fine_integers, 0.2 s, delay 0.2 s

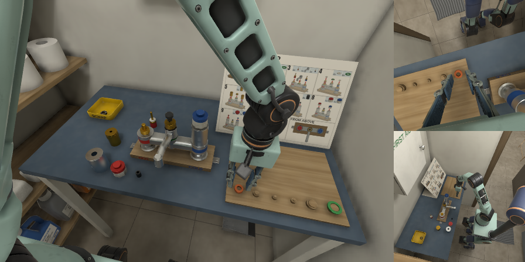R 343 -293 61, 0 0 -100, 2 100 0, 38. Base. Camera 62 -217 528, 69 12 -71, 19 -98 2
34346,-29253,6063,-284,-31402,-74,3785,0,0,0

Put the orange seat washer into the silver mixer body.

34372,-29537,4473,-285,-31403,-74,3787,-11,-12,0
